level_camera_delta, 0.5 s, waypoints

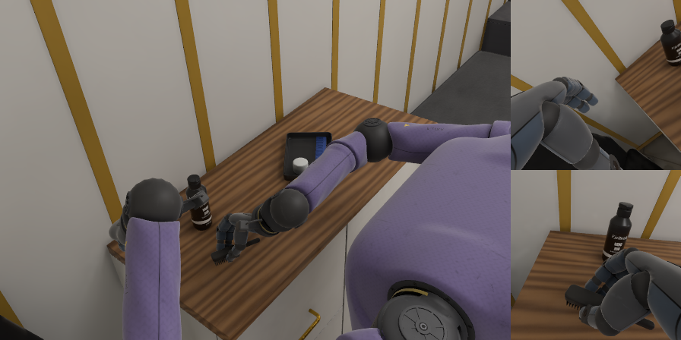R -120 756 699, -44 87 -23, -42 3 91, 16, tips 17 23 105, 26 55 106, 7 55 106. L -230 597 553, 0 100 0, 76 0 -65, 83, tips 17 11 104, 26 -92 107, 7 -92 107. Camera 822, -5 62 79, 100 8 0

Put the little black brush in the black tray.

R552498611500468500485t503530487i500479489m500489495 L500500500500500500500
